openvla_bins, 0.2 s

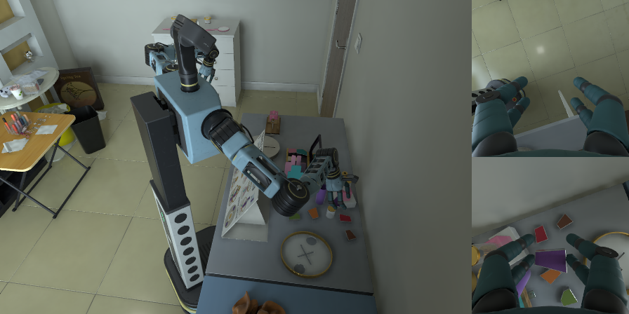R 425 176 1293, 39 80 45, -47 59 -65, 47, tips 19 -32 131, 19 31 131, -19 32 131, -19 -33 131. L -186 -422 1849, -26 62 74, 47 -59 66, 67, tips 19 42 131, 19 -42 131, -19 -41 131, -19 42 131. Base. Camera 1926, -3 -75 -66

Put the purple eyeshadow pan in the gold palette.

122 108 142 127 106 110 107 128 128 128 128 128 128 128 128 128 128 128 128 128 128 128 128 128 128 153 128 128 128 128 128 128 128 128 128 128 128 128 128 128 128
